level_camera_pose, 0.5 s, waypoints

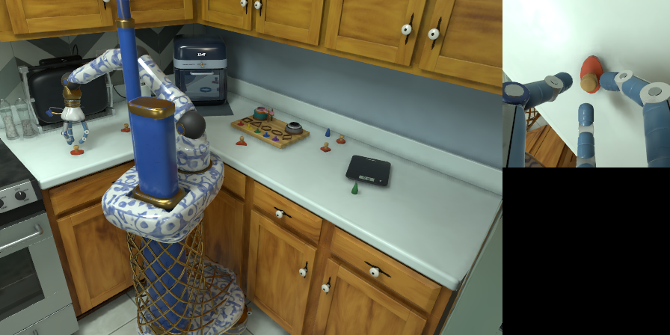R -736 731 1455, -6 98 -19, 30 20 93, 34, tips 0 -25 147, 22 12 147, -22 12 146. Base. Camera 795, 2 50 87, 100 -4 0
R316683614494598481530520593034t500500500i500500500m500500500 B500500500

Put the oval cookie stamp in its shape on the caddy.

R316689614494598481530520593034i499500499
